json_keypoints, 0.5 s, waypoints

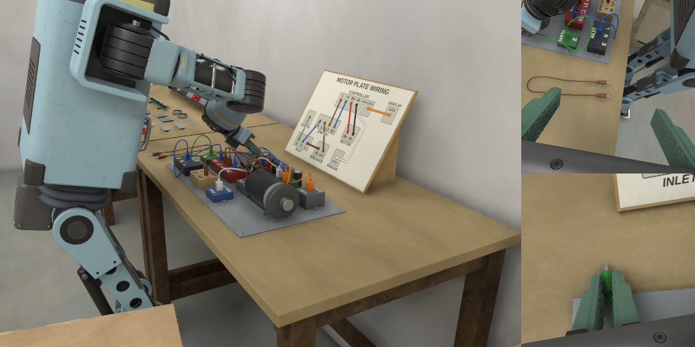R 508 126 16, 70 8 -71, 11 -99 0, 11. L 212 380 250, 0 -70 -71, -100 -1 1, 99. Base. Camera -190 -1262 518, 43 83 -35, 89 -46 0
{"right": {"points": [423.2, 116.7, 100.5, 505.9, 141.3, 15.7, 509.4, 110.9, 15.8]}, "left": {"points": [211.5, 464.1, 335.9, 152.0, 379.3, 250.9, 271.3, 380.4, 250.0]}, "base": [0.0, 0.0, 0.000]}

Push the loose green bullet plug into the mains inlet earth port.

{"right": {"points": [423.4, 115.4, 162.5, 503.5, 137.1, 75.2, 505.2, 116.9, 74.1]}, "left": {"points": [211.5, 464.1, 336.1, 152.0, 379.3, 251.1, 271.3, 380.4, 250.2]}}
